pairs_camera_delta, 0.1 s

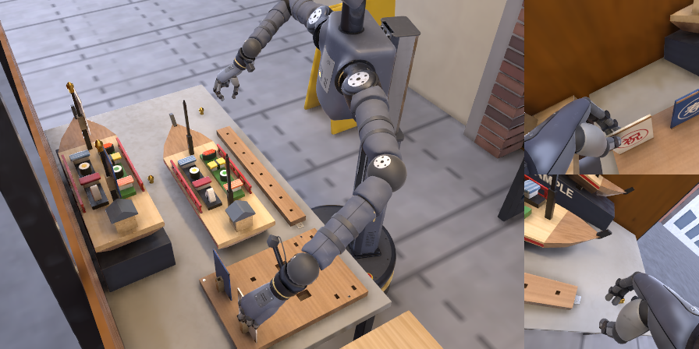R -138 -315 1980, 1 74 67, -99 11 -10, 30, tips 15 24 124, 24 69 125, 6 70 125, -10 40 66, -21 39 60. L -27 348 1241, -11 57 82, 87 -33 35, 1, tips 15 -38 125, 24 -54 126, 6 -54 126, -10 -40 67, -21 -39 60. Base. Camera 1205, -1 -74 -67

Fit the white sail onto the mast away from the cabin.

R: position x=+0 y=+0 z=+0 grip=+1 thumb thumb_x=+0 thumb_y=+0 thumb_z=+0 index index_x=+0 index_y=+0 index_z=+0 middle middle_x=+0 middle_y=+0 middle_z=+0 ring ring_x=-1 ring_y=+0 ring_z=+0 little little_x=+0 little_y=+0 little_z=+1 | L: position x=+0 y=+0 z=+0 rotation rx=+0.1 ry=+0.0 rz=+0.1 grip=-1 thumb thumb_x=+2 thumb_y=-17 thumb_z=-7 index index_x=-2 index_y=+6 index_z=-3 middle middle_x=-1 middle_y=+6 middle_z=-4 ring ring_x=+0 ring_y=+0 ring_z=-3 little little_x=+1 little_y=+0 little_z=-3 | base forward=+0 left=+0 turn_left=+0.0
